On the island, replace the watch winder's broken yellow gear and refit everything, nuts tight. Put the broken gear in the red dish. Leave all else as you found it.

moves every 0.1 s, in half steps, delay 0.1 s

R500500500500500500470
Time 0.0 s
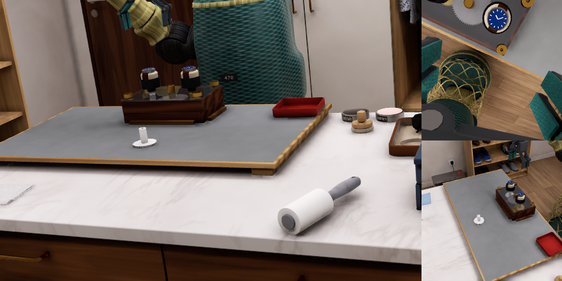C516 R444562757500600500404500527112e377500857

R501508496
R499520487
R497538476
R493554464
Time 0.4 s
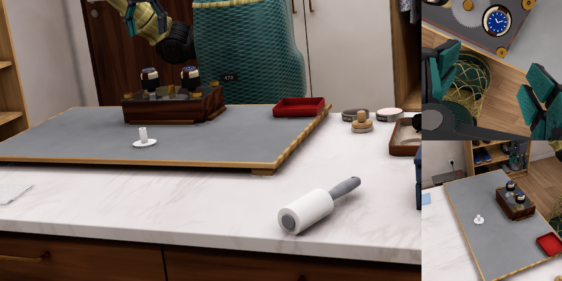C516 R444566755500600501404500527082e378501854

R492564458e498522460
R493566457e497524457
R494556462e500518464
R498538474e500512476
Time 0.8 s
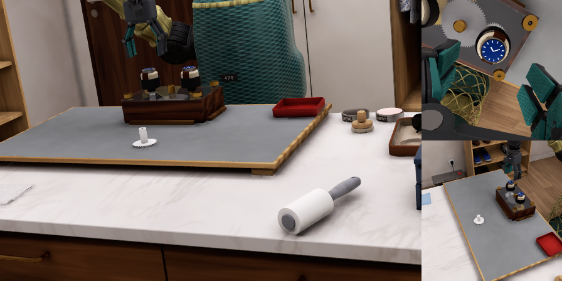C516 R442580745500600501404500527082e378505845

R499520487e499508487
R498506496
hold
hold
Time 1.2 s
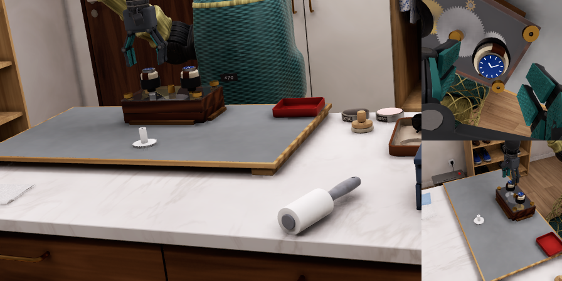C516 R441582744500600500404500527082e378506844

R502502501
R501512498499500502500
R501524498
R503544499
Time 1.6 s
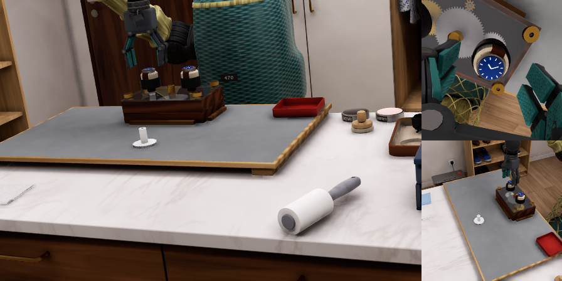C516 R442585744500600500404500527082e378507843

R502556501e490518486
R500552500
R500540500
R502522501
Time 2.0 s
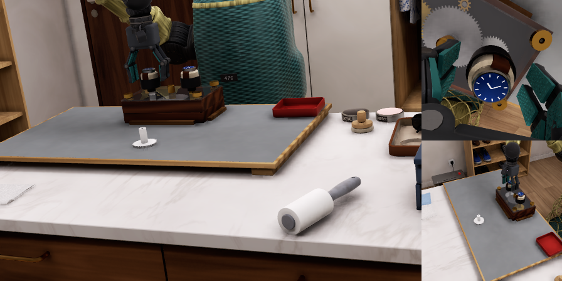C516 R442596744500600500404500527082e377510840

R500508500
R500502500
hold
R500500500500500500463
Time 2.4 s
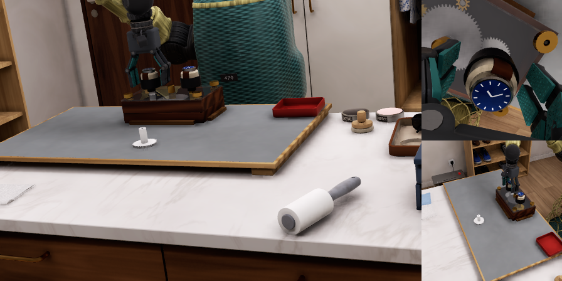C516 R442598744500600500404500527082e377510840

R500498500
hold
hold
hold
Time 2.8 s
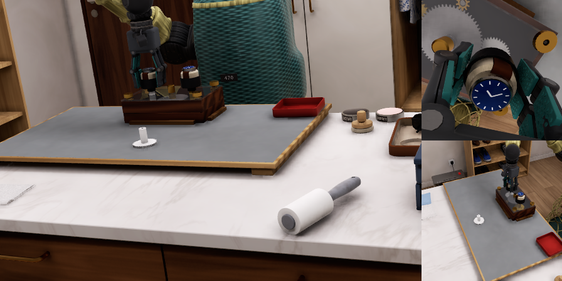C516 R442597744500600500404500527056e377510840

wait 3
R502484501
R499468502
R485464504e489498517
R464472507
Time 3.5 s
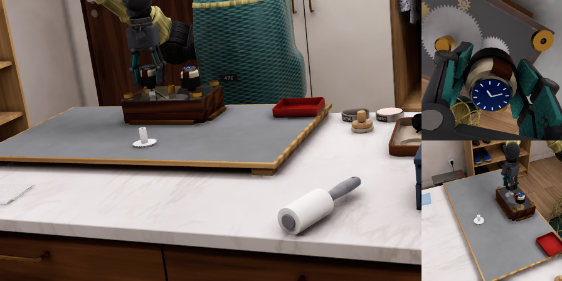C516 R441593744500600500404500527056e376509842

R437490511
R418506517e452522540
R412522520e446532541
R411536517e448532537
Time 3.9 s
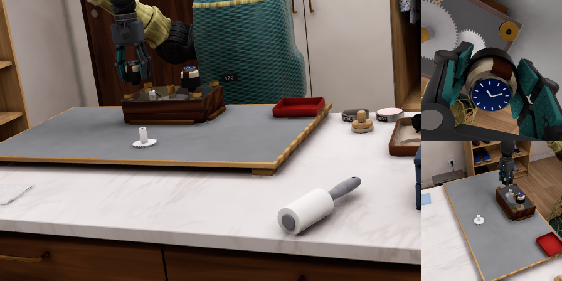C516 R426592747500600500404500527056e366513850

R417546516e454534532
R429554515e459534525
R448566513e468532512
R467568506e477526502
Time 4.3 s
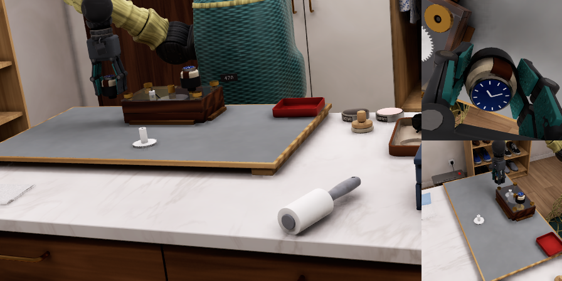C516 R409603750500600500404500527056e357521855

R486558503e488520492
R499544502e494514491
R502526501
R501510498
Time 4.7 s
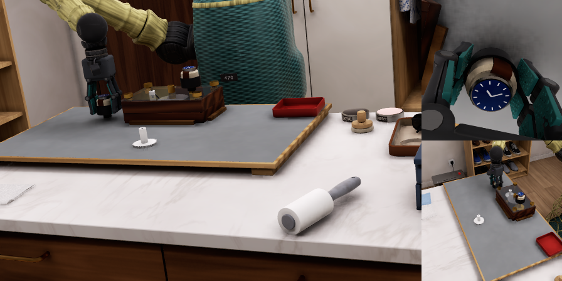C516 R406616750500600500404500527056e355524854

hold
hold
R500504500500500500520
hold
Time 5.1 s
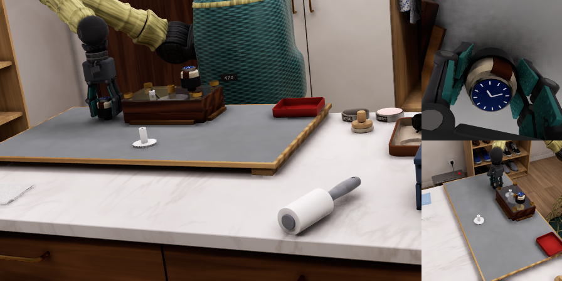C516 R406616750500600500404500527056e355525854

hold
hold
hold
hold
hold
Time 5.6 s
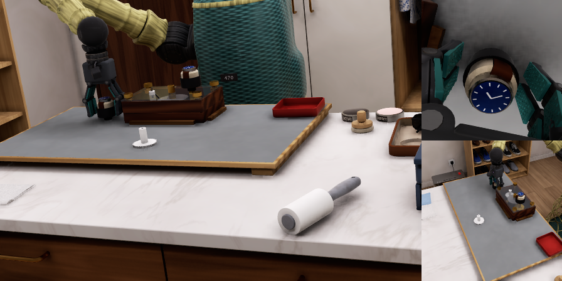C516 R406616750500600500404500527076e355525854

R502478501
R503456499
R503438499e506484516
R506432499500500500506e507482514
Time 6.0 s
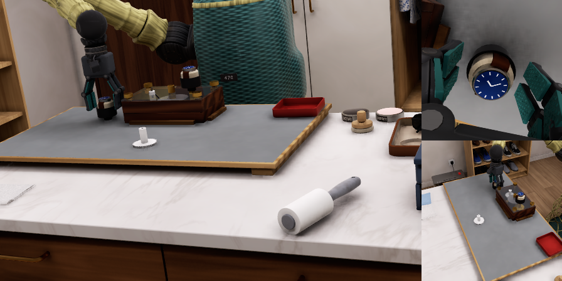C516 R406608750500600500404500527076e356522856

R521436495e518476502
R543440486e529470486
R571448478e542468470
R587454472e552464458
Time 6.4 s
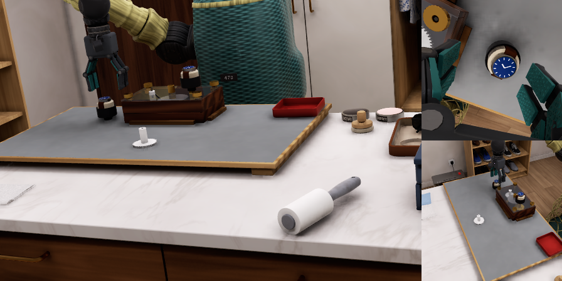C516 R415595748500600500404500527082e362516853

R596462468e560466451
R599466468e561468449
R599470468e561472449
R602472467e562476450
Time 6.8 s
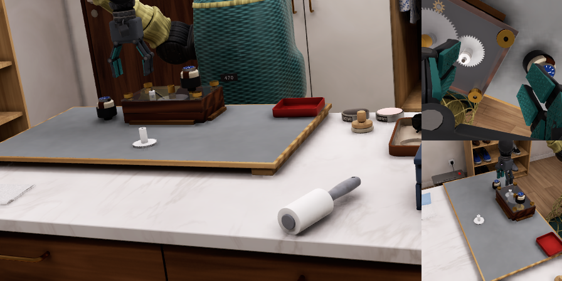C516 R436587741499600500404499527082e376509842

R602476467e565480450
R602480467e567482451
R601484469e568484452
R598488469498500499500e567488454
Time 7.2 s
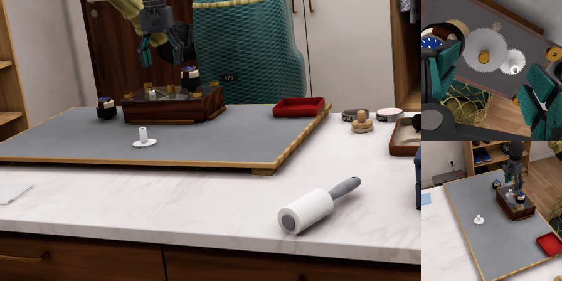C516 R459583734499600500404499527082e392504831

R577496475e552494463
R552504484e534500475
R522506493
R506502499
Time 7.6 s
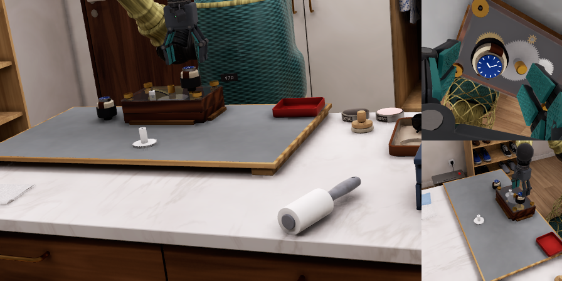C516 R471583730499600500404499527082e400504825

hold
hold
R500512500
R499526502
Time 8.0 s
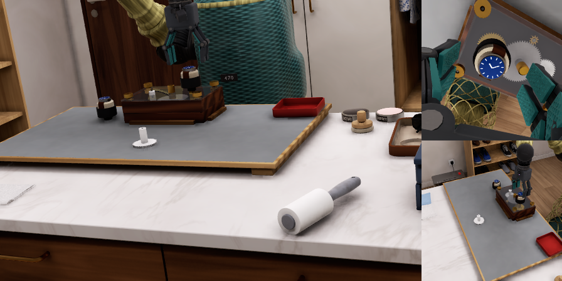C516 R471583730500600500404500527082e400504825

R499544502
R500554500e493516486
R502552501e492516483
R500542500
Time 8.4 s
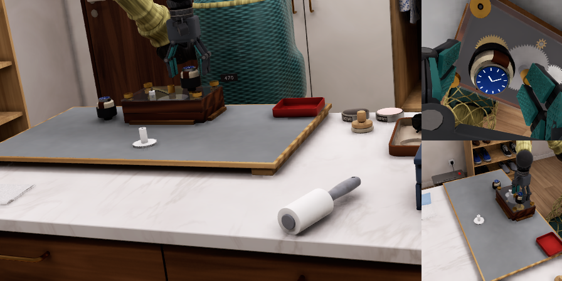C516 R471594730500600500404500527082e399507822

R500522500
R502508501
hold
hold
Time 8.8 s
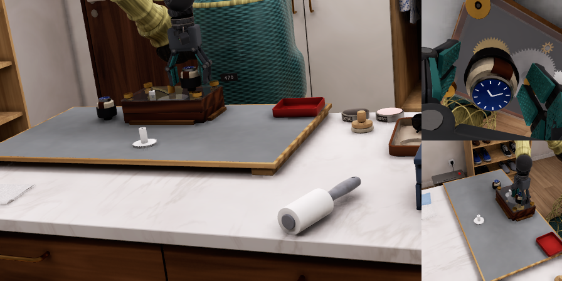C516 R471597730500600500404500527082e399507821

R500500500500500500463
hold
hold
hold
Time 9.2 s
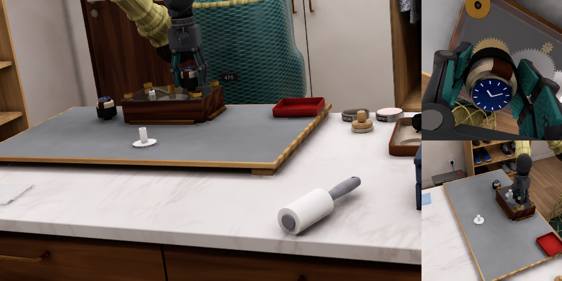C516 R471597730500600500404500527056e399507821

hold
hold
R502482501
R504466498
R519464493
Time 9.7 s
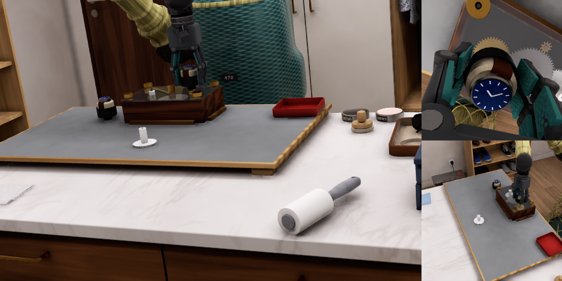C516 R471594730500600500404500527056e400506822

R537476484e527500485
R559496470e543506464
R576514462e562510450
R585526461e567516447
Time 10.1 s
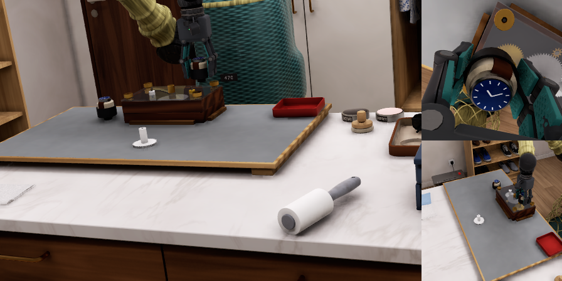C516 R483592725500600500404500527056e410507815

R583538462e567522447
R577548465e564526449
R567556468e554528452
R543560479e535526463
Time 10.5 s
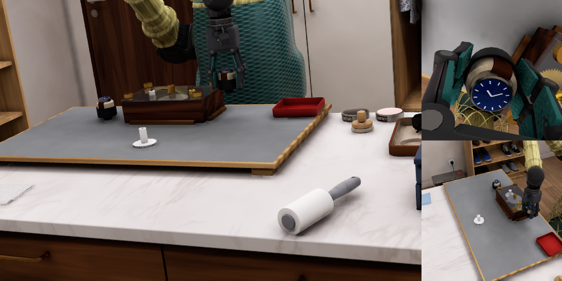C516 R500603717500600500404499527056e424513803

R520562492e517524475
R504554498e504520483
R500544500e499516487
R500526500
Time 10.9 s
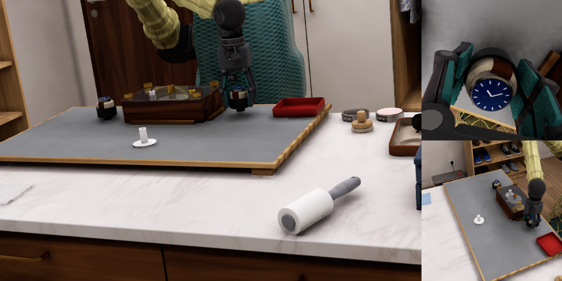C516 R503615716500600500404500527056e426517799

R500512500
hold
hold
R500504500500500500520
hold
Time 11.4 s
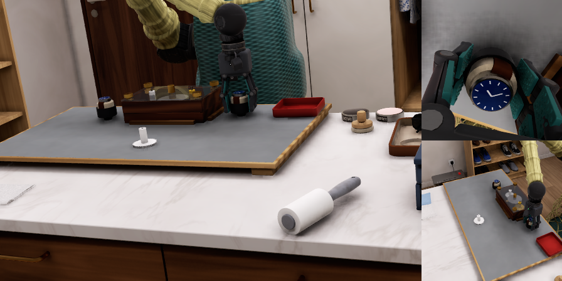C516 R503616716500600500404500527056e426518798

hold
hold
hold
hold
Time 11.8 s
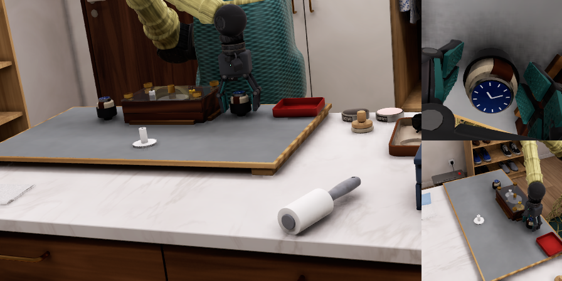C516 R503616716500600500404500527076e426518798

hold
R500484500500524500500
R500468500500550500500
R502450501500572500500e531456528
R501442503500586500462e539452536
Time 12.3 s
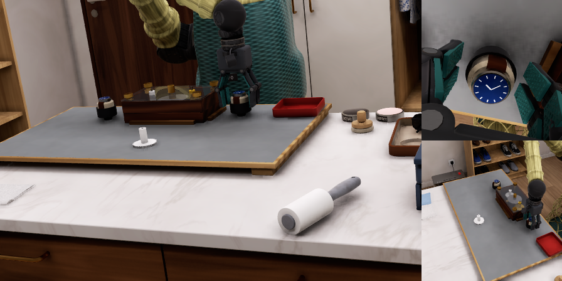C516 R503610716500600500418500558076e431512802

R499442502498592499500e545448540
R499446504498594499500e547450541
R489454519500594500500e541446550
R475464536500594500500e534442561
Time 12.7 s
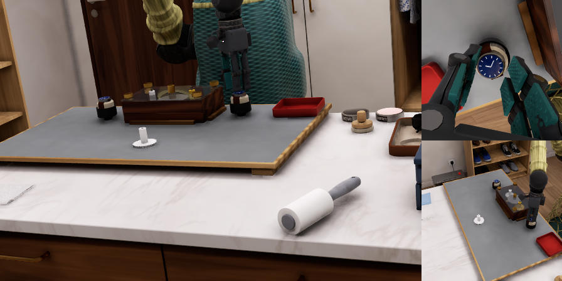C516 R502599717500600500476500597038e440500812

R463472555500594500500e526438576
R455480566500592500500e526438583
R453486570500592500500e532440584
R456490565501590498500e537448581
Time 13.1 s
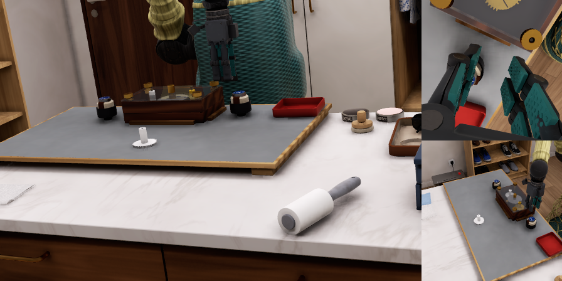C516 R492594731500600500546501589038e447486830

R466494550501578498500e540464563
R477496535500560500500e536476543
R489498517502534501500
hold
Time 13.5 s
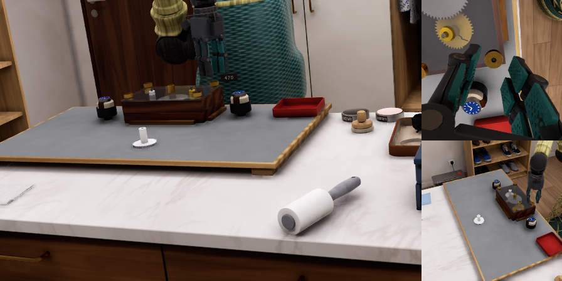C516 R487593739500600500581500559038e453480840

hold
hold
hold
hold
